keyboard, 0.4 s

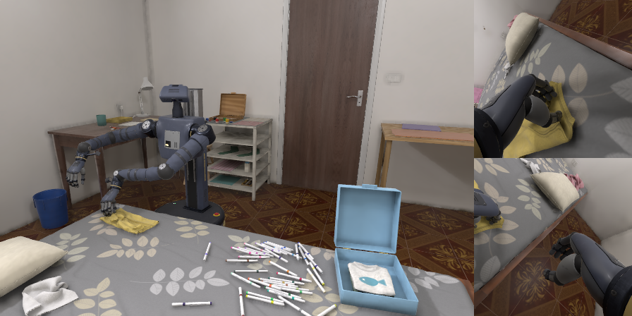R -937 624 1624, -1 100 0, -16 0 -99, 34, tips 15 22 124, 21 71 125, 4 71 125, -13 72 122, -27 74 109. L -732 768 1532, 15 98 -9, 49 1 87, 32, tips 15 -23 124, 21 -70 126, 4 -70 125, -12 -71 122, -28 -73 109. Base. Camera 791, 0 28 96, 100 0 0

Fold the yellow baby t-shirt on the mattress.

L> f3 s1
